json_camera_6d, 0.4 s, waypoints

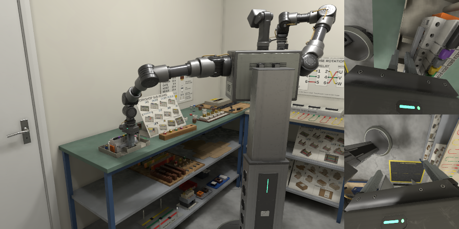R 749 -376 1818, 1 97 25, 42 -23 88, 110. L -255 183 1625, 1 97 25, -76 -16 63, 17. Base. Camera 635, -1 -97 -25
{"right": {"position": [0.749, -0.376, 1.818], "rotation": [-0.910, -0.096, 0.404, 0.415, -0.231, 0.880], "gripper": 0.110}, "left": {"position": [-0.255, 0.183, 1.625], "rotation": [-0.647, 0.200, -0.736, -0.762, -0.155, 0.629], "gripper": 0.017}, "base": [0.000, 0.000, 0.000]}

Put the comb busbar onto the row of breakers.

{"right": {"position": [0.749, -0.376, 1.818], "rotation": [-0.910, -0.095, 0.404, 0.415, -0.231, 0.880], "gripper": 0.110}, "left": {"position": [-0.251, 0.171, 1.621], "rotation": [-0.647, 0.198, -0.736, -0.762, -0.156, 0.628], "gripper": 0.017}, "base": [0.000, 0.000, 0.000]}
